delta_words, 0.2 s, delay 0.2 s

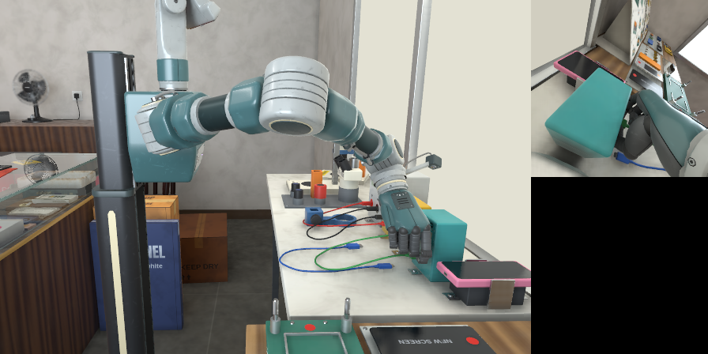R 295 321 685, 15 99 0, 5 0 -100, 5, tips 17 33 106, 18 61 108, 7 45 63, -10 43 55, -22 42 50. Base. Camera 358, 0 22 97, 100 -1 0

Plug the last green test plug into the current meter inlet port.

R right 3 away 1 tipaway 0 close 5t502512494i503485491m500500500r500500500l501499500 B500500500
